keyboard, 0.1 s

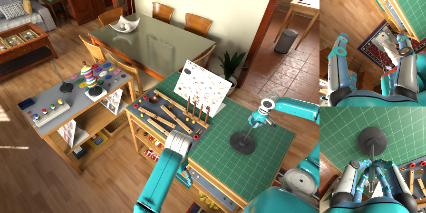R 553 899 624, 0 100 1, -91 0 42, 10, tips 0 -13 123, 11 0 123, 0 11 122, -13 0 123. L 48 705 274, 0 100 0, 68 0 74, 126, tips 0 73 123, 73 0 123, 0 -73 123, -73 0 123. Base. Camera 1133, -2 76 65, 100 2 0

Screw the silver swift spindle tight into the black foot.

R> z9 thumb 0 -4 0 index 4 0 0 middle 0 3 0 ring -3 0 0
